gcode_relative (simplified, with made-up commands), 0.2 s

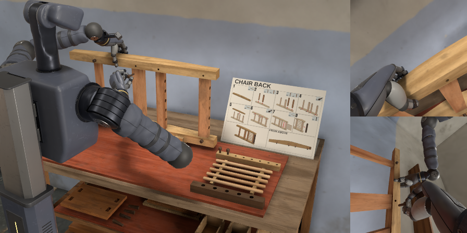R 508 65 351, 100 5 5, -7 85 52, 3, tips 16 34 124, 16 58 125, 6 45 62, -10 44 56, -22 42 51. L 620 200 370, 25 -3 -97, -96 -16 -24, 63, tips 15 -8 125, 20 -87 125, 4 -86 125, -13 -85 121, -28 -86 109. Base. Camera -824 -1064 1000, 75 50 -43, 55 -83 -1

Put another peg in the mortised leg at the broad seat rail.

T1 G91 G1 X22.1 Y19.4 Z8.2 A-0.9 B-3.1 C0.8 S0.2
T2 G91 G1 X0.0 Y0.0 Z0.0 A0.0 B0.0 C0.0 S48.8
